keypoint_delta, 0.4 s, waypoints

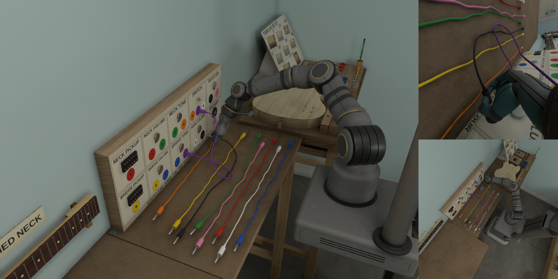R 9 761 1203, -37 84 41, -39 26 -88, 3, tips 15 27 90, 15 47 92, 5 37 53. Base. Camera 797, -1 53 84, 100 2 0

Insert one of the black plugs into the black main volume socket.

R490503507499502495502500503t502517491i504483488m500500500 B500500500
